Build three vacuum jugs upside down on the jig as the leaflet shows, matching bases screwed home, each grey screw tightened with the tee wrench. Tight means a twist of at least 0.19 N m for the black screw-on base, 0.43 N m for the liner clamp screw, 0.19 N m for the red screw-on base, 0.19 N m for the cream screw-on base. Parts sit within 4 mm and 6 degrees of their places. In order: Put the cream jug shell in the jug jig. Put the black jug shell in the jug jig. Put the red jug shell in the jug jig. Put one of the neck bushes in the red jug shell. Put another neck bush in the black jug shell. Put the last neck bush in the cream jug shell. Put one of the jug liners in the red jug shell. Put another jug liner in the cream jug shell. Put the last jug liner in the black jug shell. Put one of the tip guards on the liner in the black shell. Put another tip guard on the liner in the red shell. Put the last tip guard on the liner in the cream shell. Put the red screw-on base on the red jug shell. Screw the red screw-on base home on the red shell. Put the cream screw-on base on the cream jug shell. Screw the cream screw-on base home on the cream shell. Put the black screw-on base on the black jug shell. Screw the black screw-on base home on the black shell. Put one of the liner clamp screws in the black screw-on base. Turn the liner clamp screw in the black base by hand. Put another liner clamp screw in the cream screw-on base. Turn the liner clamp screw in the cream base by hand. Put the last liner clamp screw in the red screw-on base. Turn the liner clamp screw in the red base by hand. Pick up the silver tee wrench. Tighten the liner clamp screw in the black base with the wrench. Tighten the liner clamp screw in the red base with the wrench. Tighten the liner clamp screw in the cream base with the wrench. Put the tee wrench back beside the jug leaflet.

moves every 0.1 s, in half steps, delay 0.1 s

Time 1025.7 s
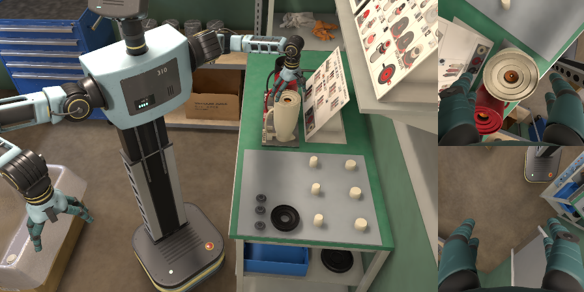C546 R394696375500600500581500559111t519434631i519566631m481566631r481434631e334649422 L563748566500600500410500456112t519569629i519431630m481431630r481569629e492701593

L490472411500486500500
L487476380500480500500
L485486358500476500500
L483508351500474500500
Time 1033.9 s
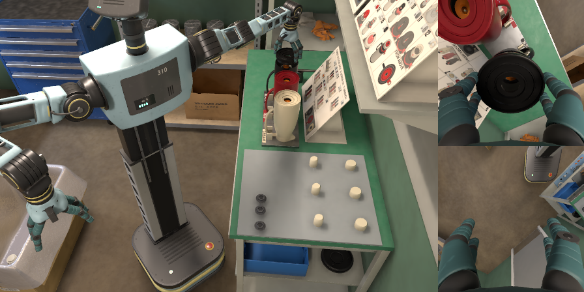C546 R394696375500600500581500559111t519434631i519566631m481566631r481434631e334649422 L572747639500600500425500566099t519557631i519442631m481441631r481556631e513692589

Li502538500m502541500r502462499
Li502538500m502541500r502462499
Li502538501m502541501r502462500
Li502538501m502541501r502462500
Li502538500m502541500r502462499
Li502538500m502541500r502462499
Li502538500m502541500r502462499
Li502538501m502541501r502462500
Li502538501m502541501r502462500
Li502538500m502541500r502462499
L498502499i502538500m502541500r502462499
L498510499i502538500m502541500r502462499
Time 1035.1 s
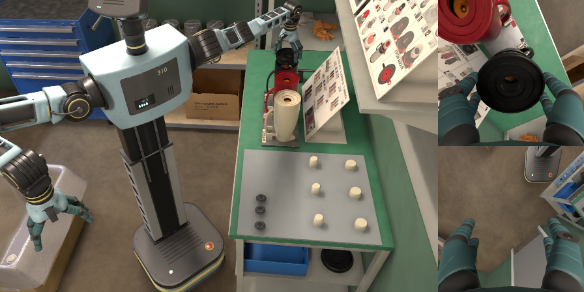C546 R394696375500600500581500559111t519434631i519566631m481566631r481434631e334649422 L572748639500600500424500565099t519557631i519442631m481441631r481556631e513692589

L497520497i502538501m502541501r502462500
L498526499i502538501m502541501r502462500
L498528499i502538500m502541500r502462499
L498524499i502538500m502541500r502462499
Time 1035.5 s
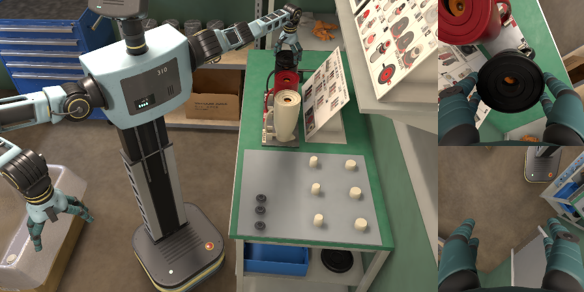C546 R394696375500600500581500559111t519434631i519566631m481566631r481434631e334649422 L571751639500600500424500565099t519557631i519442631m481441631r481556631e513693589

L498518499500502500500i502538500m502541500r502462499
L500510500500506500500i502538501m502541501r502462500
L500506500500530500500i502538501m502541501r502462500
L499504502500570500500i502538500m502541500r502462499
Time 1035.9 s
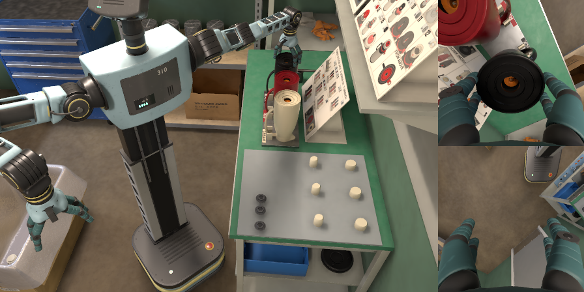C546 R394696375500600500581500559111t519434631i519566631m481566631r481434631e334649422 L572754639500600500426500567099t519557631i519442631m481441631r481556631e514693588

L500504500500606500500i502538500m502541500r502462499
L499504502500628500500i502538501m502541501r502462500e499500502
L499504502500638500500i502538501m502541501r502462500
L500504500500640500500i502538501m502541501r502462500
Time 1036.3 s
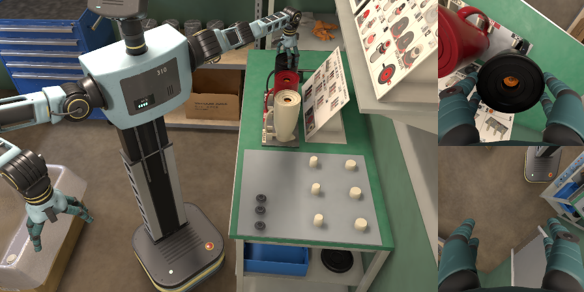C546 R393696375500600500581500559111t519434631i519566631m481566631r481434631e334649422 L571754639500600500472500596099t519557631i519442631m481441631r481556631e514692589

L500504500500640500500i502538500m502541500r502462499
L500504500500640500500i502538500m502541500r502462499
L500504500500640500500i502538501m502541501r502462500
L500504500500640500500i502538501m502541501r502462500
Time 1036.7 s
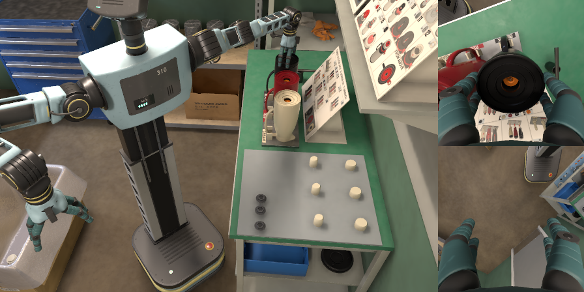C546 R393696375500600500581500559111t519434631i519566631m481566631r481434631e334649422 L572754639500600500548500588099t519557631i519442631m481441631r481556631e514691589

L500504500500640500500i502538500m502541500r502462499e503498500
L500504500500640500500i502538500m502541500r502462499
L500504500500642500500i502538500m502541500r502462499
L500504500500642500500i502538501m502541501r502462500
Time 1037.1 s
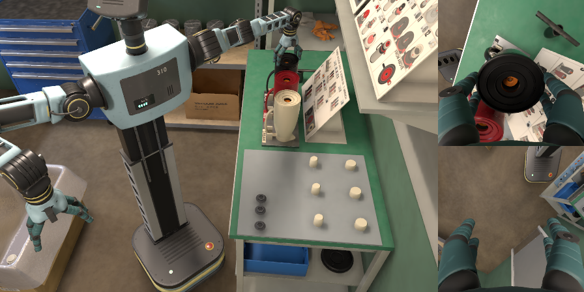C546 R393696375500600500581500559111t519434631i519566631m481566631r481434631e334649422 L572754639500600500596500529099t519557631i519442631m481441631r481556631e514690589

L500504500500642500500i502538501m502541501r502462500
L500504500500640500500i502538501m502541501r502462500
L500504500500640500500i502538500m502541500r502462499e497502500
L498504499500640500500i502538500m502541500r502462499
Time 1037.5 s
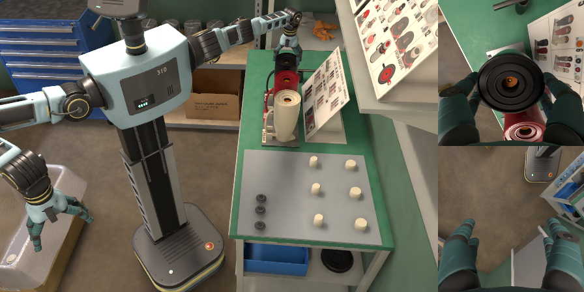C546 R393696375500600500581500559111t519434631i519566631m481566631r481434631e334649422 L572754638500600500588500452099t519557631i519442631m481441631r481556631e514689590

L498504499500640500500i502538500m502541500r502462499
L498504499500640500500i502538501m502541501r502463500
L498504499500640500500i502538501m502541501r502463500e498508499
L497504500500640500500i502538501m502541501r502463500
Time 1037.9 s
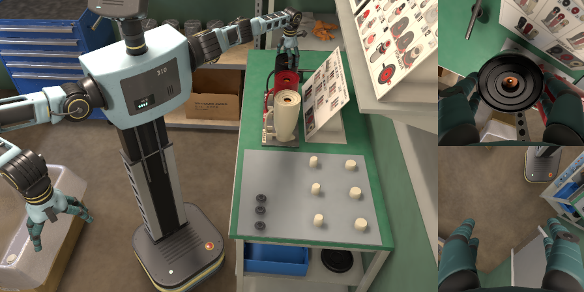C546 R393696375500600500581500559111t519434631i519566631m481566631r481434631e334649422 L572754638500600501529500404099t519557631i519442631m481441631r481556631e514689590

L497504500499640502500i502538500m502541500r502463499
L497504500499640502500i502538500m502541500r502463499
L497504500500618500500i502538501m502541501r502463500
L498504499500576500500i502538501m502541501r502463500
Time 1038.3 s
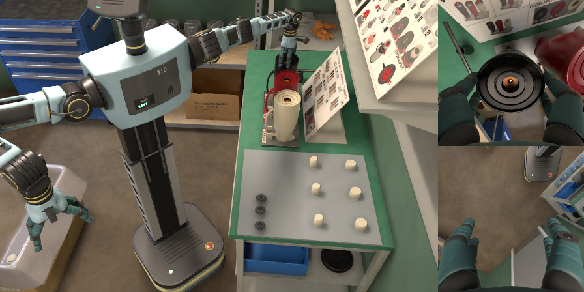C546 R393696375500600500581500559111t519434631i519566631m481566631r481434631e334649422 L572754638500600500454500411099t519557631i519442631m481441631r481556631e514689590

Li502538501m502541501r502463500
Li502538500m502541500r502463499
Li502538500m502541500r502463499
Li502538501m502541501r502463500
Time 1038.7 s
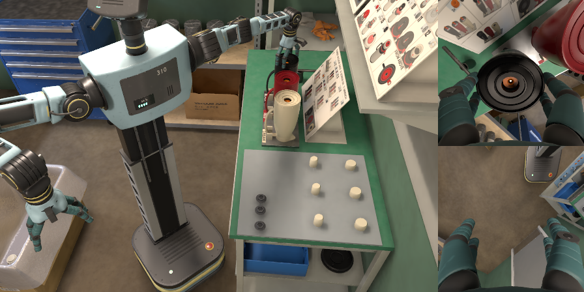C546 R393696375500600500581500559111t519434631i519566631m481566631r481434631e334649422 L572754638500600500434500425099t519557631i519442631m481441631r481556631e513689591

L500500500i502538501m502541501r502463500
Lt498475502i502538501m502541501r502463500
Li502538500m502541500r502463499
Li502538500m502541500r502463499
Li502538501m502541501r502463500
Li502538501m502541501r502463500
Li502538501m502541501r502463500
Li502538500m502541500r502463499
Lt499476502i502536501m502539501r502465500
Lt499489502i501517503m501519503r501483502
L499502502500498500500t500501500i500499500m500499500r500501500
Lt500502500i500498500m500498500r500502500
L498502499500496500500t500504500i500496500m500496500r500504500
L498500499500468500500t500510499i500491498m500491498r500511499
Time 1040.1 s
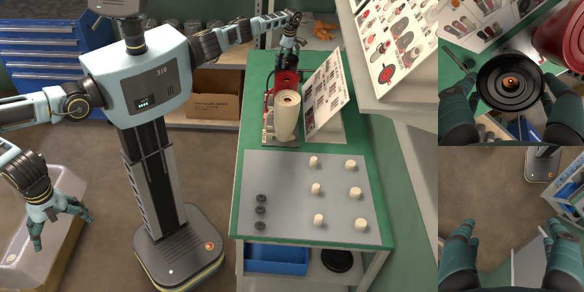C546 R393696375500600500581500559111t519434631i519566631m481566631r481434631e334649422 L572755638500600500435500424104t519560631i519439631m481438630r481559631e513689591

L499500502500424500500i500490498m500491498r500511498
L499498502500386500500i500494499m500496500r500507499e505508494
L499496502500364500500t500501499
L498496499500356500500i500501500r500499500
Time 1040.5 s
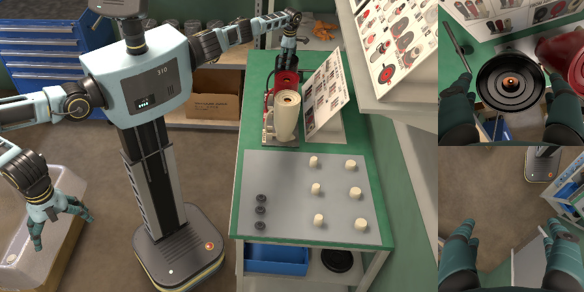C546 R394696375500600500581500559111t519434631i519566631m481566631r481434631e334649422 L572755638500600500471500404112t519569630i519430630m481430629r481569630e513689590

L499498502500354500500m500501500r500499500
L499500502500352500500e502510491
L499500502500352500500
L498498499500352500500
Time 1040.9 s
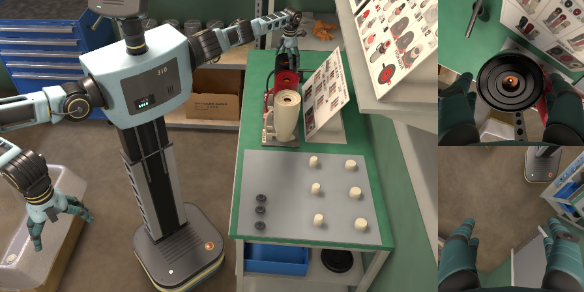C546 R394696375500600500581500559111t519434631i519566631m481566631r481434631e334649422 L572754639500600500550500413112t519569629i519432630m481431630r481568630e514690589

L498498499500354500500
L498498499502354501500
L498500499502352501500
L498500499502352501500e504510493
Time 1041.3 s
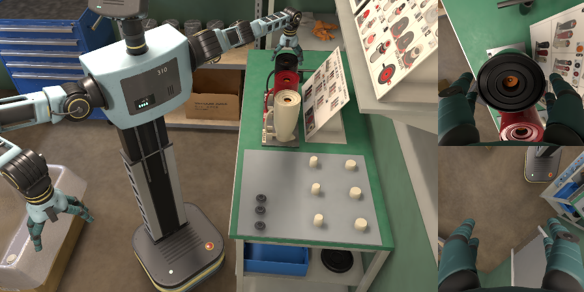C546 R394696375500600500581500559111t519434631i519566631m481566631r481434631e334649422 L572754638500600500598500478112t519569629i519432630m481431630r481568630e514691589

L500500500500352500500
L500500500500354500500
L498500499500354500500
L498498499500354500500
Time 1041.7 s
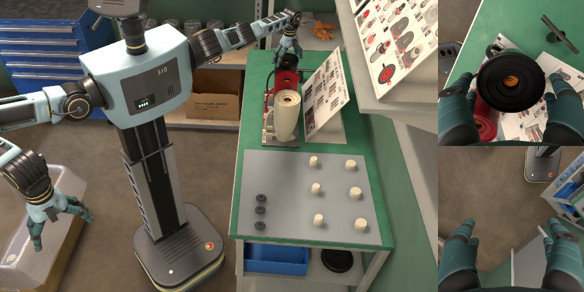C546 R394696375500600500581500559111t519434631i519566631m481566631r481434631e334649422 L572754639500600500582500557112t519569629i519432630m481431630r481568630e515692588

L497498500500352500500
L497498500500352500500
L497500500500352500500
L498500499500352500500
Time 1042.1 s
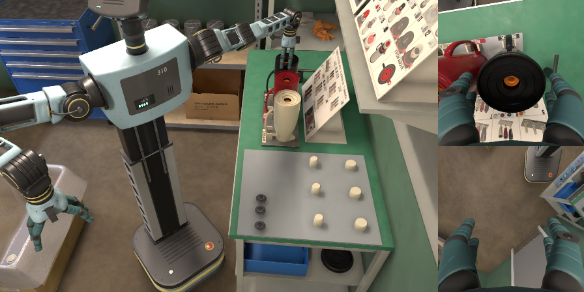C546 R394696375500600500581500559111t519434631i519566631m481566631r481434631e334649422 L572754638500600500514500599112t519569629i519432630m481431630r481568630e515693588

L500500500500352500500
L500498500500354500500
L500498500500354500500
L497498500500354500500
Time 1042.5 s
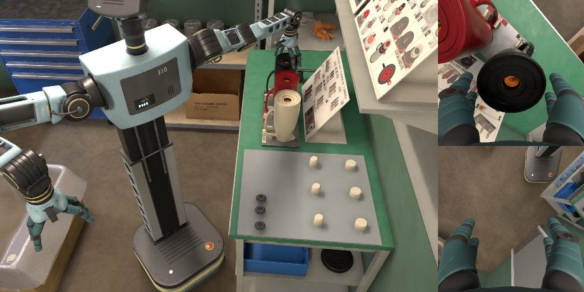C546 R394696375500600500581500559111t519434631i519566631m481566631r481434631e334649422 L572754639500600500437500578112t519569629i519432630m481431630r481568630e515693587

L497500500500352500500m500501500
L497500500500380500500t500489502i500510502m500512502r500489502
L498500499500422500500
L498500499500462500500t500492501i500512501m500512501r500487501
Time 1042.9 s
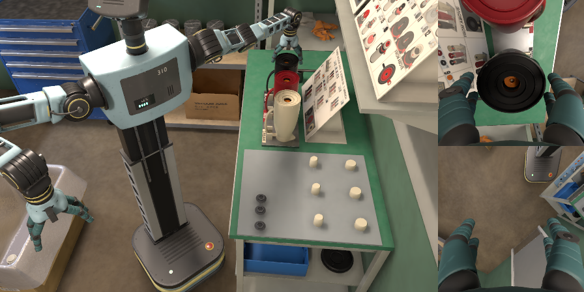C546 R394696375500600500581500559111t519434631i519566631m481566631r481434631e334649422 L572754639500600500401500513111t519563631i519436631m481437631r481564631e516694587

Lt500499500i500505500m500505500r500499500
L498500499498520499500t500494501i500508502m500508502r500491502
L498498499500566500500t500483503i500522504m500522504r500476504
L497498500500604500500t500474503i500536503m500536502r500461503
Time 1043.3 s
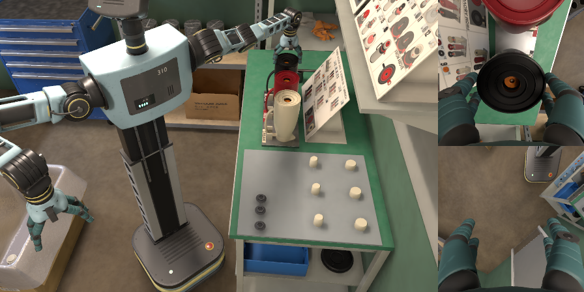C546 R394696375500600500581500559111t519434631i519566631m481566631r481434631e334649422 L572755638500600500400500509103t519560631i519441631m481442631r481561631e516694587

L497500500500626500500t500474503i500538502m500538501r500460502
L500500500500634500500r500462501
L500500500500636500500t499476502i500539502
L500500500500638500500
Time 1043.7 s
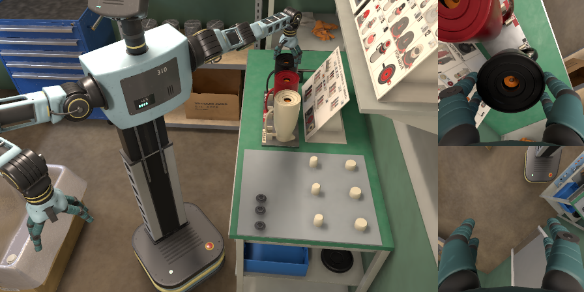C546 R394696375500600500581500559111t519434631i519566631m481566631r481434631e334649422 L572755639500600500428500570100t520557632i519441631m481442632r481558632e515693588

L498500499500638500500
L498500499500638500500
L498500499500636500500
L498500499500636500500e502500501
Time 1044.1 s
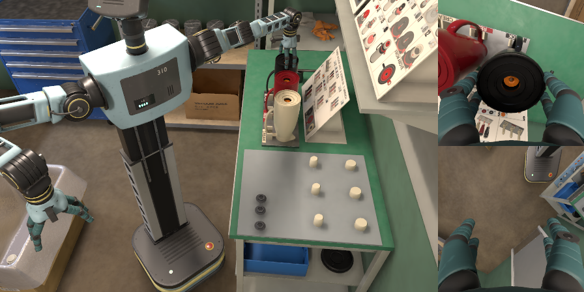C546 R394696375500600500581500559111t519434631i519566631m481566631r481434631e334649422 L572755638500600500497500600100t520557631i519441632m481442632r481558632e514691589

L498500499500636500500
L500500500500638500500
L499500502500638500500
L499500502500638500500
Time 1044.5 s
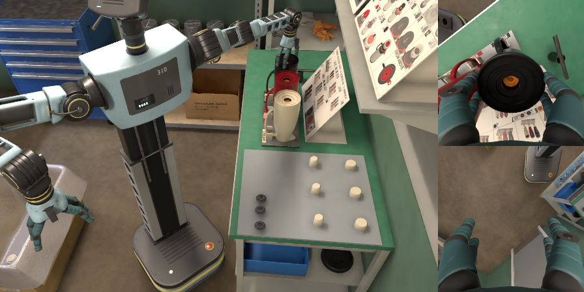C546 R394696375500600500581500559111t519434631i519566631m481566631r481434631e334649422 L572755638500600500567500574100t520557631i519441632m481442632r481558632e514691589

L499500502500636500500
L500500500500636500500
L499500502500636500500e500500500
L498500499500638500500
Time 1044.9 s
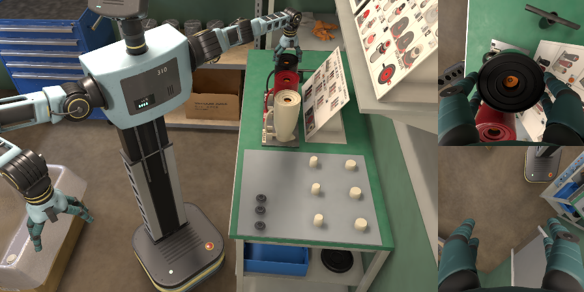C546 R394696375500600500581500559111t519434631i519566631m481566631r481434631e334649422 L572755638500600500600500506100t520557631i519441632m481442632r481558632e514689590

L497500500500638500500
L498500499500638500500
L499500502500636500500
L500500500500636500500i501538501m501538501r501463501e505502497
